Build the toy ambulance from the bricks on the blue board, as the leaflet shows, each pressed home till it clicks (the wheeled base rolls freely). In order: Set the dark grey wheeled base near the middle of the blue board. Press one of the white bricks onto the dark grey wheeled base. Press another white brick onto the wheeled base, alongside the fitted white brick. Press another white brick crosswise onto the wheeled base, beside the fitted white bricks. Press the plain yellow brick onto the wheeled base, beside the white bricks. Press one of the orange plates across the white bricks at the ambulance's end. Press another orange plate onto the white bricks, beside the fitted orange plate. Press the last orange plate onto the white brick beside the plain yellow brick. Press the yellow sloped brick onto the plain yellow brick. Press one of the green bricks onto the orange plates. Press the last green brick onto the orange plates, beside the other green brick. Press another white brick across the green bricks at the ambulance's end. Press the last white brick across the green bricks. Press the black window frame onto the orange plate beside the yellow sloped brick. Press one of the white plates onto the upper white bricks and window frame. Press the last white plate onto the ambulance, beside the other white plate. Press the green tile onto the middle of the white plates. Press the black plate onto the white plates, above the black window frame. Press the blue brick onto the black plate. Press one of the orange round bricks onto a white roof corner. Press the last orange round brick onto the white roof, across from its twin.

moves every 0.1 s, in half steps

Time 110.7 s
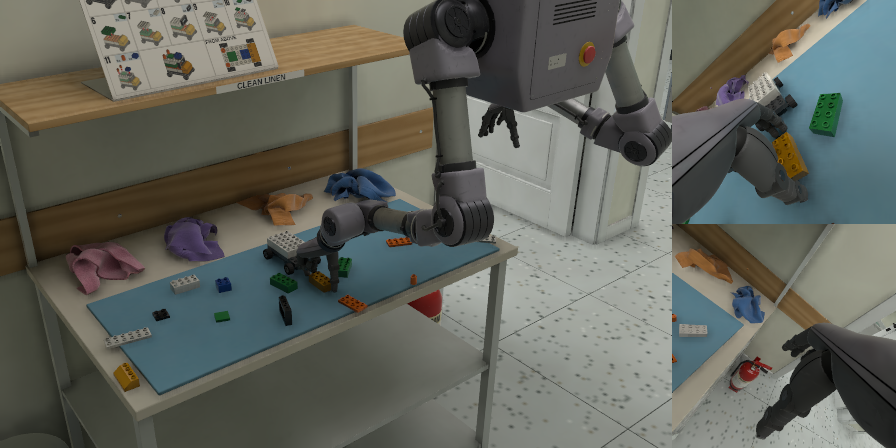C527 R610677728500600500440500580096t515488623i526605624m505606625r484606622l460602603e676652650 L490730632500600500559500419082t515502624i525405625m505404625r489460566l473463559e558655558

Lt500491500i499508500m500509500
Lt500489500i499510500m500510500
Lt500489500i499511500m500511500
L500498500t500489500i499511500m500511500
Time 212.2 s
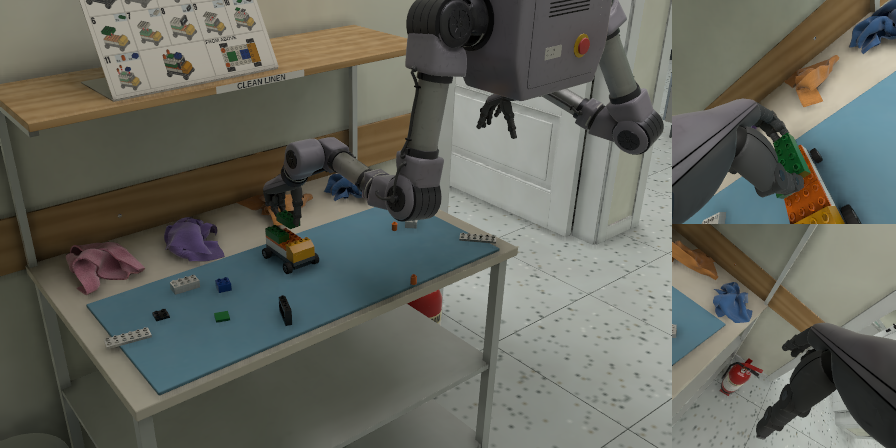C527 R612677746500600500440500580096t515488623i526605624m505606625r484606622l460602603e678652669 L468707672500600500560500420057t515490624i524418625m505418625r488457555l473463555e539660594

L500526498
L500530500
L498522500
L496512497
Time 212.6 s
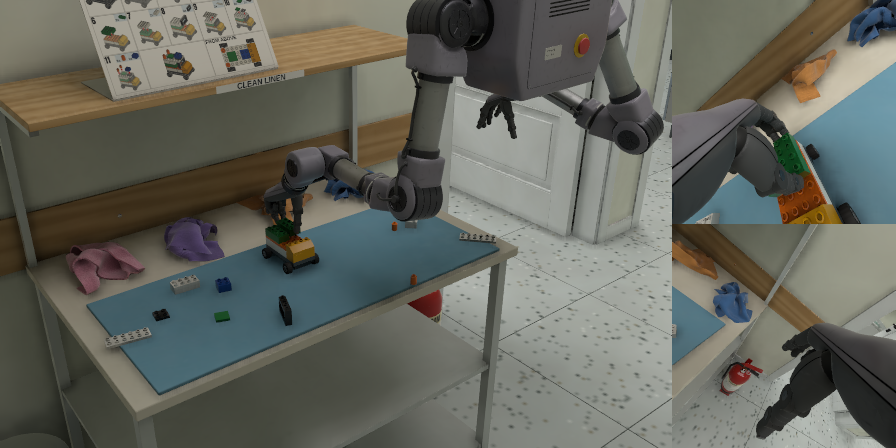C527 R612677746500600500440500580096t515488623i526605624m505606625r484606622l460602603e678652669 L468713672499600500559500419057t515490624i524418625m505418625r488457555l473463555e539660595

L496506497
L498504498
L500504500
L500506500
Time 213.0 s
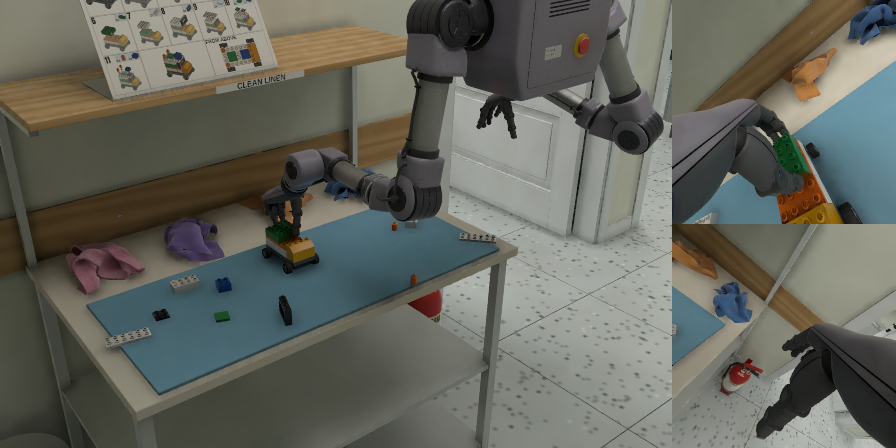C527 R612677746500600500440500580096t515488623i526605624m505606625r484606622l460602603e678652669 L468714671499600500559500419057t515490624i524418625m505418625r488457555l473463555e539660595

hold
hold
hold
hold
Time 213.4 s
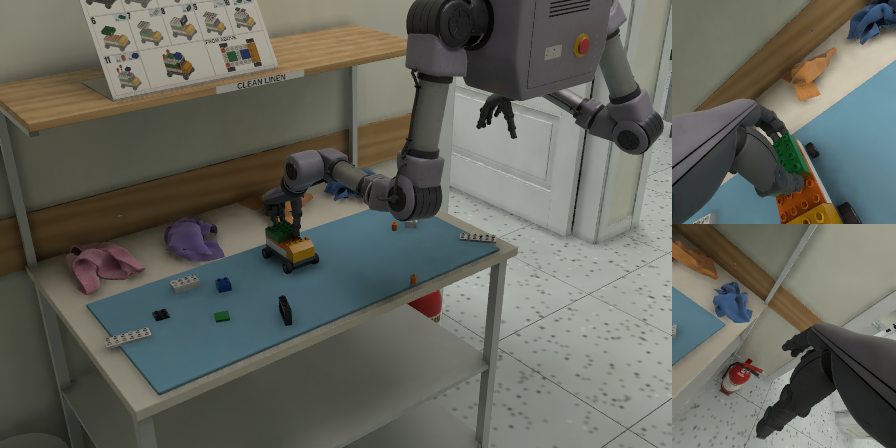C527 R612677746500600500440500580096t515488623i526605624m505606625r484606622l460602603e678652669 L468714671499600500559500419057t515490624i524418625m505418625r488457555l473463555e539660595

hold
hold
L500506498
L503512496
L505516495498500498500
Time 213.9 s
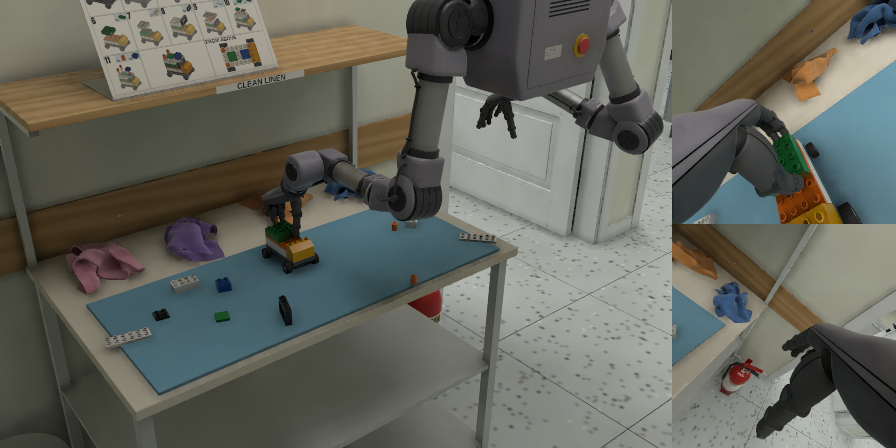C527 R612677746500600500440500580096t515488623i526605624m505606625r484606622l460602603e678652669 L467714672499600500559501419057t515490624i524418625m505418625r488457555l473463555e539660595

L507522493
L510528492
L512530490496500497500
L512528490
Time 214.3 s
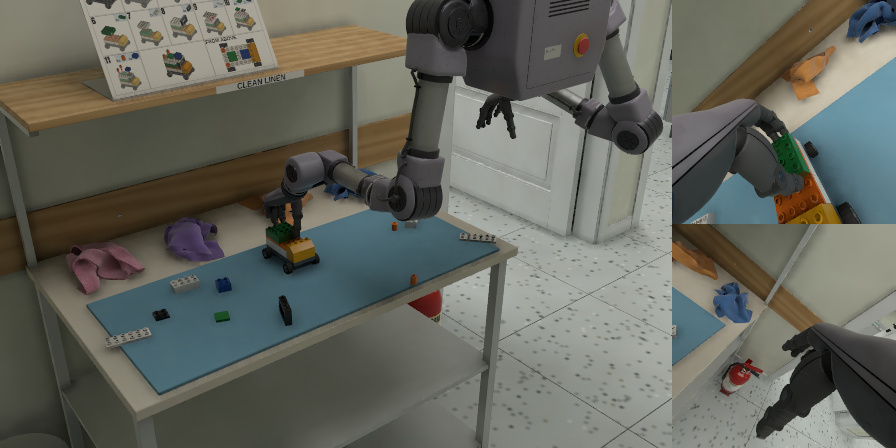C527 R612677746500600500440500580096t515488623i526605624m505606625r484606622l460602603e678652669 L468715671499600499558500419057t515490624i524418625m505418625r488457555l473463555e540660595

L512528490
L510526490
L507518493
L502510498500498498500
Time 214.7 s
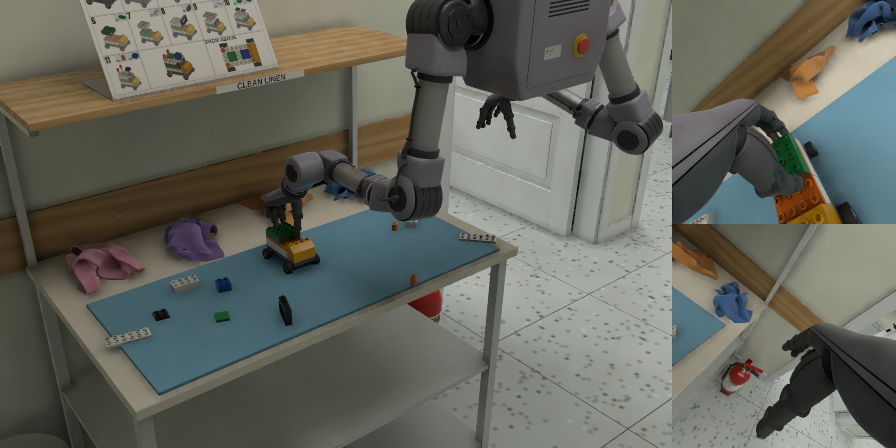C527 R612677746500600500440500580096t515488623i526605624m505606625r484606622l460602603e678652669 L468715671499600499558500419057t515490624i524418625m505418625r488457555l473463555e540660595

hold
L502510498
L503510496498500500500
hold
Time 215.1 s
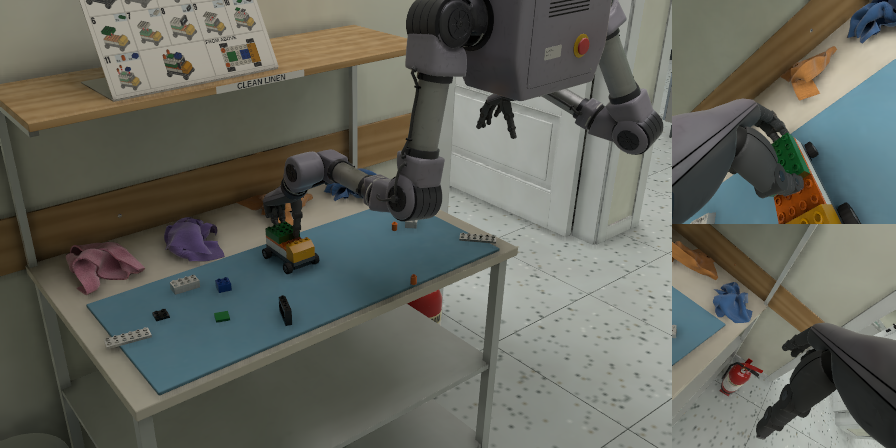C527 R612677746500600500440500580096t515488623i526605624m505606625r484606622l460602603e678652669 L468715671499600500559500419057t515490624i524418625m505418625r488457555l473463555e539660595

hold
hold
L502506498t503470494i499515498m500515497
L500502500500500500500t501490500i500505500m500505500
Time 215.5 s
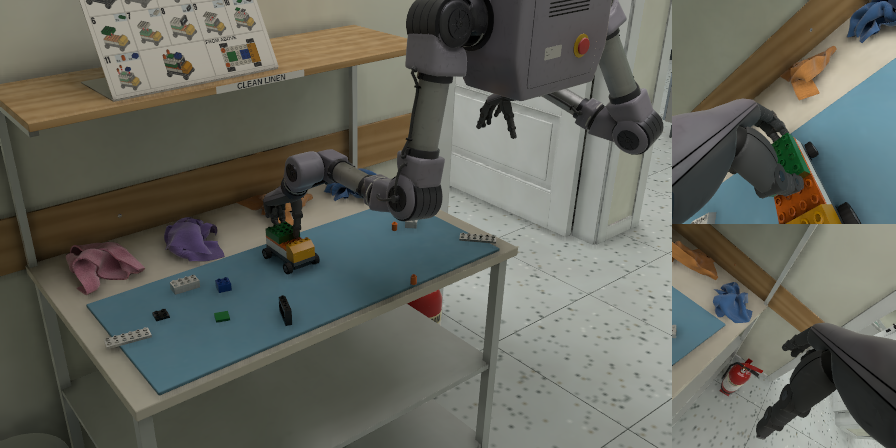C527 R612677746500600500440500580096t515488623i526605624m505606625r484606622l460602603e678652669 L468715671499600499559500419058t515491624i524418625m505418625r488457555l473463555e539660595

Lt500501500i500499500m500499500
hold
L500502500i500499500m500499500
Lt500499500i500499500m500499500
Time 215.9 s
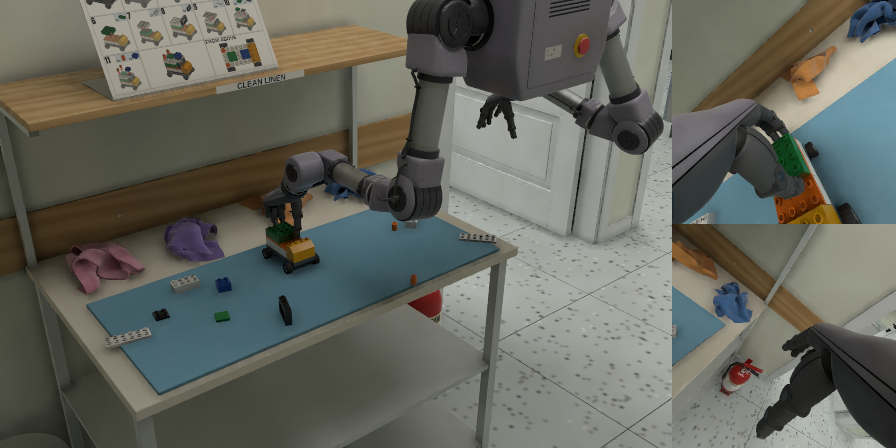C527 R612677746500600500440500580096t515488623i526605624m505606625r484606622l460602603e678652669 L468715671499600500559500419062t515493624i524416625m505416625r488457555l473463555e539660595

Lt500502500i500497500m500497500
Lt500506500i501493500m500493500r500501503l500500502
Lt500507500i501491500m500491500r500503506l500500503
Lt500504500i500495500m500495500r500502507l500499504
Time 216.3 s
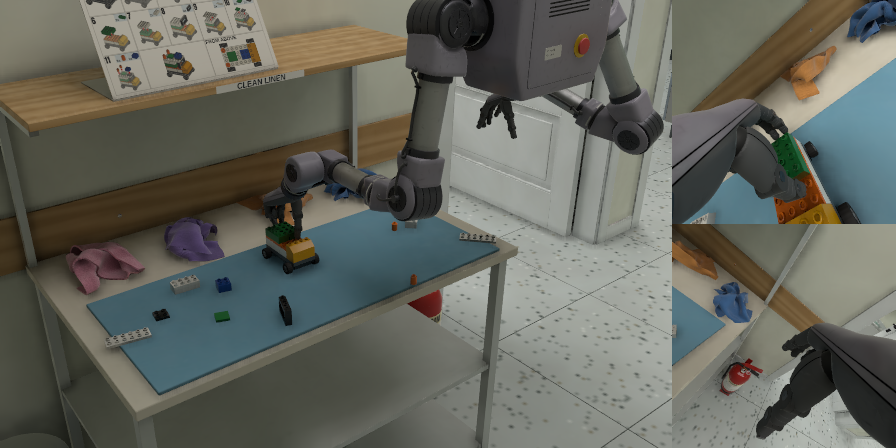C527 R612677746500600500440500580096t515488623i526605624m505606625r484606622l460602603e678652669 L468715671499600500559500419076t515499624i525408625m505408625r488459560l473463557e539660595

Lt500500501i500499500m500499500r500502506
L500486500t500498500i500502500r500500505
L498470500r500500503l500500501
L480460486
